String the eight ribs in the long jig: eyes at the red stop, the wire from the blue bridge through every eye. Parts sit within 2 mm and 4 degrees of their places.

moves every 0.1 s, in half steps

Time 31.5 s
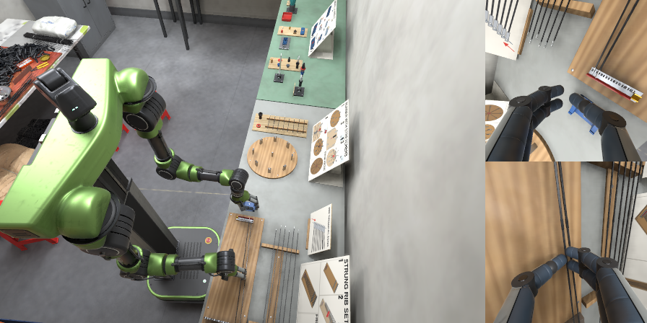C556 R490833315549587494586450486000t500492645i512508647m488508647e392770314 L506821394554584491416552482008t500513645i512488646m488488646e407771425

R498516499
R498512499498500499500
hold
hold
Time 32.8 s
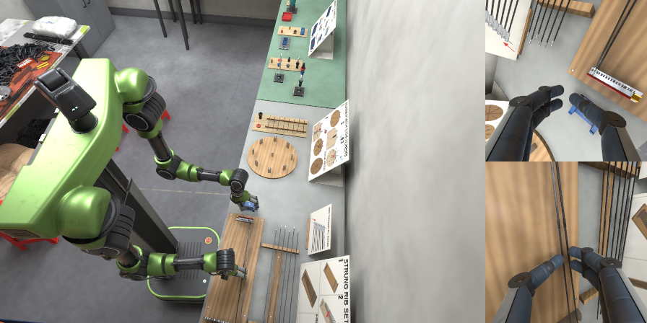C556 R491829315549587493586450486008t500487646i512512647m488513648e392770314 L506821394554584491416552482008t500513645i512488646m488488646e407771425

R593486471498504499500i500500499
R610496464497506501500
R608504465498506499500
R594508469498506499500
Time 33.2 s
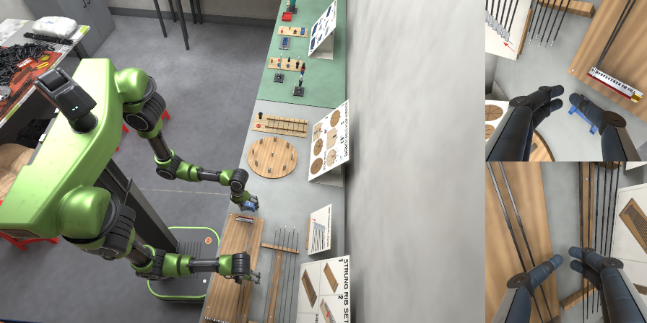C556 R507828310549587491585450484009t500486646i512512646m488513647e409771314 L506821394554584491416552482008t500513645i512488646m488488646e407771425

R564512478
R538514487
R516510495
R505506497
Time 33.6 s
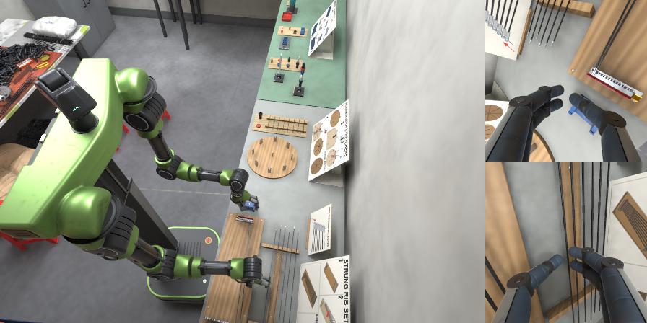C556 R516831307549587490585450483009t500486646i512512646m488513647e417771314 L506821394554584491416552482008t500513645i512488646m488488646e407771425

hold
hold
hold
R481496507
R460490513501498498500
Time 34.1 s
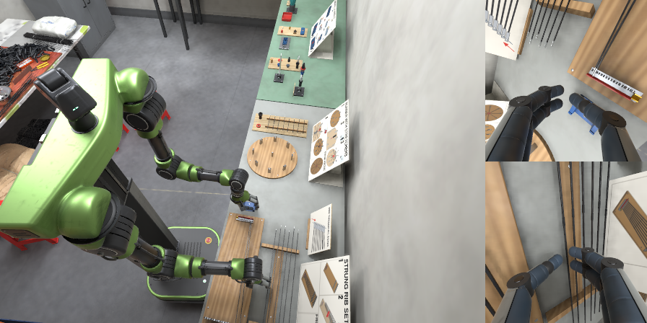C556 R516831306549587490585450483009t500486646i512512646m488513647e417771314 L506821394554584491416552482008t500513645i512488646m488488646e407771425

R428484521499496496500
R401478527500496494500
R385476531498496493500
R380476533498496493500
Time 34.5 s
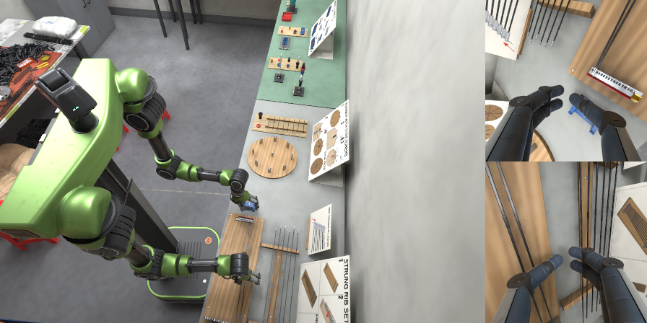C556 R502828311552585491584448485009t500486646i512512646m488513647e402771315 L506821394554584491416552482008t500513645i512488646m488488646e407771425

R390482530498496493500
R407492527500496494500
R442506517
R476516509
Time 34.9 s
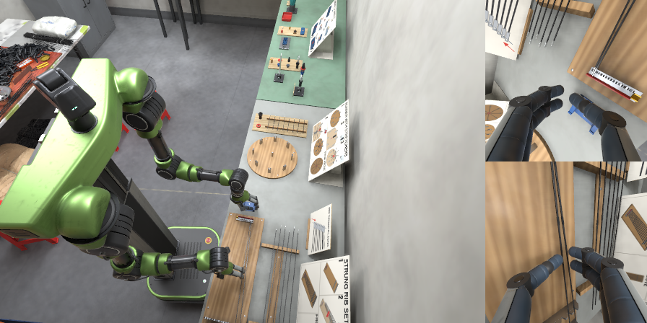C556 R487826315555583491582445487009t500486646i512512646m488513647e385769313 L506821394554584491416552482008t500513645i512488646m488488646e407771425

hold
hold
R500502500
hold
